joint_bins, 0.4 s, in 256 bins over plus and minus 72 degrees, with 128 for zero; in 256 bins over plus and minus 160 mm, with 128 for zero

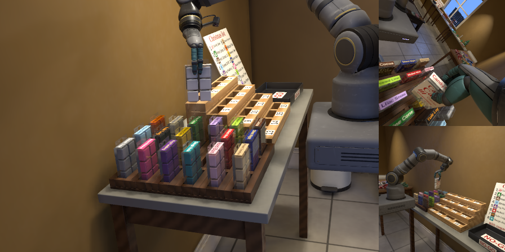R joints 48 43 55 76 4 88 -109, 474 0 1054, 1 6 -100, -35 94 6, 20, tips 13 22 104, 17 55 105, 3 55 105. Torso joints 572. Base. Camera 119 1020 1259, 34 -88 -32, -94 -33 -10

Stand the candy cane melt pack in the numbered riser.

147 115 125 142 145 101 146 18 128 128 128 128 128 128 128 128 128 128 128 128 128
